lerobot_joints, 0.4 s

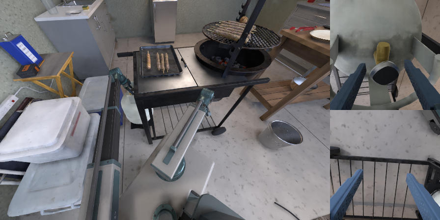R joints 88 2 7 0 -90 -42, 62 -579 606, 0 0 -100, 72 69 0, 80. L joints -44 234 217 15 -77 -82, 661 -504 620, -1 -34 -94, 82 -54 19, 71. Torso joints 356. Camera 3 -64 1298, 34 -50 -80, -83 -56 0
{"right_j1.pos": 88.3, "right_j2.pos": 2.0, "right_j3.pos": 6.8, "right_j4.pos": 0.1, "right_j5.pos": -90.1, "right_j6.pos": -42.0, "right_grip.pos": 100, "left_j1.pos": -44.0, "left_j2.pos": 234.0, "left_j3.pos": 217.3, "left_j4.pos": 15.1, "left_j5.pos": -76.6, "left_j6.pos": -82.5, "left_grip.pos": 89, "t1.pos": 355.5}

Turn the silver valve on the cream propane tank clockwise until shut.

{"right_j1.pos": 88.4, "right_j2.pos": 2.0, "right_j3.pos": 6.8, "right_j4.pos": 0.1, "right_j5.pos": -90.1, "right_j6.pos": -42.0, "right_grip.pos": 100, "left_j1.pos": -44.4, "left_j2.pos": 237.8, "left_j3.pos": 222.7, "left_j4.pos": 16.2, "left_j5.pos": -78.2, "left_j6.pos": -57.9, "left_grip.pos": 89, "t1.pos": 355.5}
